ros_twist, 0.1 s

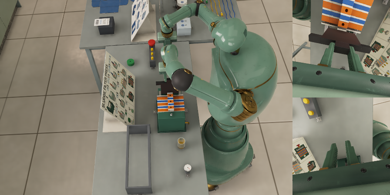R 358 -345 239, -1 -1 -100, -100 0 1, 20. L 366 -71 280, 1 -1 -100, 100 0 1, 32. Base. Camera 423 970 1584, 5 -58 -81, -100 2 -7

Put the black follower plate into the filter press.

right_twist: {linear: {x: 0.000, y: 0.000, z: 0.000}, angular: {x: 0.00, y: 0.00, z: 0.00}}
right_gripper: {position: 0.020}
left_twist: {linear: {x: 0.001, y: -0.003, z: -0.240}, angular: {x: 0.00, y: 0.00, z: 0.00}}
left_gripper: {position: 0.000}
cmd_vel: {linear: {x: 0.000, y: 0.000}, angular: {z: 0.00}}
